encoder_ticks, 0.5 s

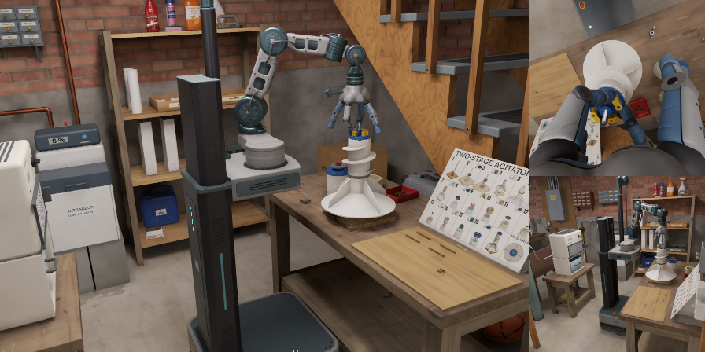R joints -83 115 14 94 0 71 -58, 406 -34 344, 0 0 -100, 89 46 0, 21, tips 0 -20 157, 98 0 156, 0 20 158, -98 0 156. Torso joints 594. Base. Camera -532 -1426 712, 36 88 -31, 92 -39 -5
1102,3353,2211,3123,2043,2860,1385,21,0,-20,157,98,0,156,0,20,158,-98,0,156,594,0,0,2048

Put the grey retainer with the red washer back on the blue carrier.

1149,3315,2167,3054,2039,2972,1380,36,0,-28,157,122,0,140,0,27,158,-122,0,140,594,0,0,2048
